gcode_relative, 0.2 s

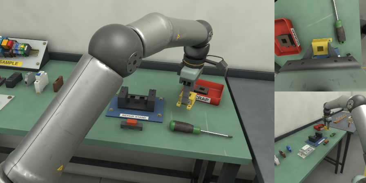R 556 -358 79, 0 0 -100, -94 34 0, 47. Camera -161 -262 535, 84 9 -54, 14 -99 4

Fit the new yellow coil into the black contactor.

G91 G1 X6.1 Y49.5 Z11.0 A0.1 B0.1 C6.0 S37.2
